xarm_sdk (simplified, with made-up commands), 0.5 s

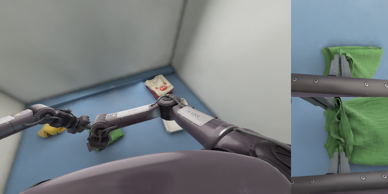R 292 242 51, 15 35 -93, 41 -87 -26, 4. L 399 311 52, 8 -28 -96, 38 -88 29, 3. Base. Camera 128 -7 688, 59 -10 -80, -16 -99 0
right.set_servo_cartesian([292.4, 242.4, 50.7, -164.4, -16.0, 20.7])
right.set_gripper_position(29)
left.set_servo_cartesian([399.1, 311.2, 51.8, 163.2, 2.0, 22.8])
left.set_gripper_position(27)
base.move(0.0, 0.0, 0.0)

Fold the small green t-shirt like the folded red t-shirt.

right.set_servo_cartesian([292.0, 241.6, 50.7, -164.4, -15.8, 20.7])
right.set_gripper_position(35)
left.set_servo_cartesian([399.7, 309.1, 52.1, 163.2, 2.0, 22.8])
left.set_gripper_position(35)
base.move(-0.3, 0.1, 0.0)
